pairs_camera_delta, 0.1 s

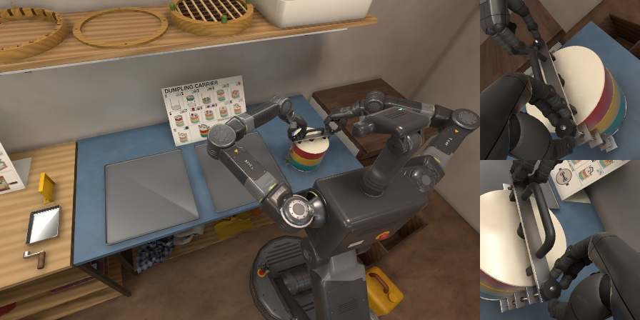R 441 -145 1159, -5 62 78, -90 -37 24, 18, tips 10 28 124, 23 64 125, 6 58 122, -10 42 56, -22 42 51. L 251 -106 1117, -5 63 78, -95 20 -22, 18, tips 15 -30 124, 25 -63 125, 6 -63 125, -10 -42 56, -22 -42 51. Base. Camera 985, 5 -62 -78

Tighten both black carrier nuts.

R: position x=-1 y=+0 z=-4 rotation rx=+0.1 ry=-0.5 rz=-0.8 grip=+3 thumb thumb_x=+4 thumb_y=-1 thumb_z=+0 index index_x=+0 index_y=+3 index_z=+0 middle middle_x=+0 middle_y=+3 middle_z=+1 ring ring_x=+0 ring_y=+0 ring_z=+0 little little_x=+0 little_y=+0 little_z=+0 | L: position x=+0 y=+0 z=+0 rotation rx=+0.0 ry=+0.1 rz=-0.1 grip=-15 thumb thumb_x=+2 thumb_y=-15 thumb_z=-5 index index_x=-1 index_y=+7 index_z=-2 middle middle_x=+0 middle_y=+6 middle_z=-3 ring ring_x=+0 ring_y=+0 ring_z=+0 little little_x=+1 little_y=+0 little_z=+0 | base forward=+0 left=+0 turn_left=+0.0
